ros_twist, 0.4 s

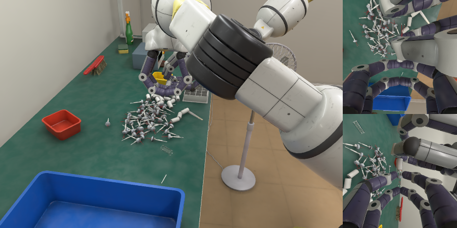R 828 183 197, 62 71 -34, 27 22 94, 11, tips 30 -18 233, 29 18 233, -29 10 234, -29 -8 234. L 762 291 188, -13 23 -97, -86 -51 -1, 0, tips 30 11 210, 29 -8 210, -29 -10 211, -29 10 211. Camera 249 948 663, 50 -67 -56, -80 -60 0

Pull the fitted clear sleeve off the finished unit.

right_twist: {linear: {x: 0.000, y: 0.000, z: 0.000}, angular: {x: 0.00, y: 0.00, z: 0.00}}
right_gripper: {position: 0.000}
right_thumb: {thumb_x: 0.000, thumb_y: 0.000, thumb_z: 0.000}
right_index: {index_x: 0.000, index_y: 0.000, index_z: 0.000}
right_middle: {middle_x: 0.000, middle_y: 0.000, middle_z: 0.000}
right_ring: {ring_x: 0.000, ring_y: 0.000, ring_z: 0.000}
left_twist: {linear: {x: 0.005, y: -0.009, z: 0.000}, angular: {x: 0.00, y: 0.00, z: 0.00}}
left_gripper: {position: 0.001}
left_thumb: {thumb_x: 0.000, thumb_y: 0.000, thumb_z: 0.000}
left_index: {index_x: 0.000, index_y: -0.001, index_z: 0.002}
left_middle: {middle_x: 0.000, middle_y: -0.003, middle_z: 0.000}
left_ring: {ring_x: 0.000, ring_y: 0.003, ring_z: 0.000}
